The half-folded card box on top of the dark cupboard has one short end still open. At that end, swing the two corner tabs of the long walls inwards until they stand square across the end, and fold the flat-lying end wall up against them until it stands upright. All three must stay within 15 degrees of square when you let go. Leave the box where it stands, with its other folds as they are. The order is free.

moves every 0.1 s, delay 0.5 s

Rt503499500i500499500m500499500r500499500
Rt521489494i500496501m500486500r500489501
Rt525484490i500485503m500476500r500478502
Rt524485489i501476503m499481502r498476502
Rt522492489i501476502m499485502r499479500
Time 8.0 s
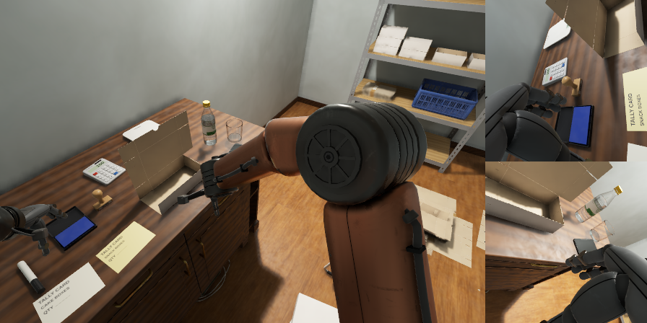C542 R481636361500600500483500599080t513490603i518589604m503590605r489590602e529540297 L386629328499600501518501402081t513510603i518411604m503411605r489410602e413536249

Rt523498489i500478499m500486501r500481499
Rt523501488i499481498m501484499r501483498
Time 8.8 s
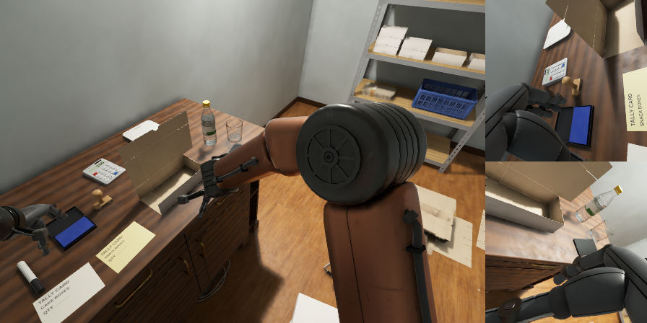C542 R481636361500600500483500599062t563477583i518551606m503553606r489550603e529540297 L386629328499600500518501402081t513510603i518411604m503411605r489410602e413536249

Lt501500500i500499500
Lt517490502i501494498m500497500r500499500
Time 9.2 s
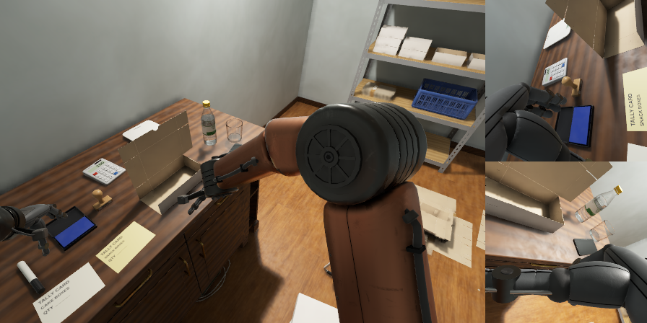C542 R481636361500600500483500599051t586484564i518548605m504548605r489549602e529540297 L386629328499600500518501402081t513510603i518411604m503411605r489410602e413536249

Lt531424465i504476482m500467484r497475485
Lt498430461m500474484
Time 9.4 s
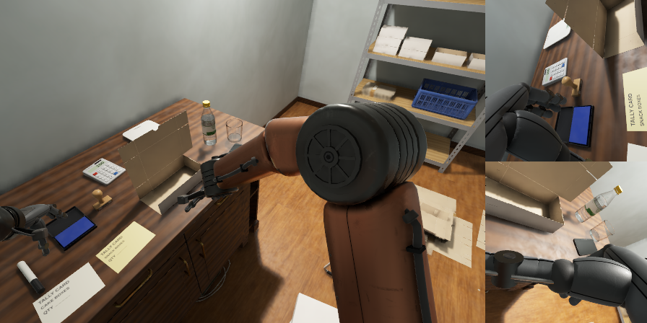C542 R481636361500600500483500599050t587485562i518548605m504548605r489549602e529540297 L386629328499600500518501402081t513510603i518411604m503410605r489410602e413536249

Lt483455473m500489491r498485489
Lt485480488m500496496
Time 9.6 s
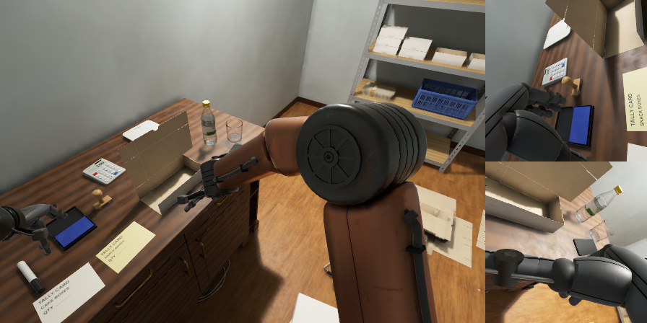C542 R481636361500600500483500599050t587485562i518548605m504548605r489549602e529540297 L386629328499600500518501402081t529502605i519406602m503407605r489408602e413536249

Lt492496500i500503503m500508507r499500500
Lt494506508i501512510m501549518r501521513
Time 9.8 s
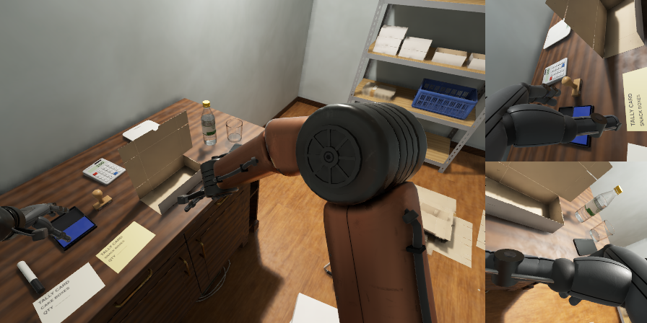C542 R481636361500600500483500599050t587485562i518548605m504548605r489549602e529540297 L386629328499600500518501402051t567446583i522386588m503381595r487391593e413536249

Lt489512513i502517513m501586497r504566510
Lt482516513i502520513m501582462r506584477
